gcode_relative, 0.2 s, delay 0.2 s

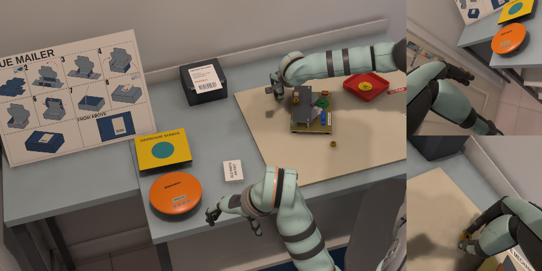R 492 -478 26, 0 0 -100, 63 -78 0, 4, tips 13 26 104, 14 49 105, 6 37 61. L 391 102 194, 0 0 -100, -100 0 0, 81, tips 13 10 103, 18 -89 104, 3 -89 105. Base. Camera 83 775 1222, 33 -62 -71, -92 -39 -8

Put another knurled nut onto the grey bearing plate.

T1 G91 G1 X-1.2 Y0.9 Z3.3 A0.0 B0.0 C0.0 S0.0
T1 M100 (index) -0.3 -0.9 0.3
T1 M100 (middle) 0.0 0.0 -1.3
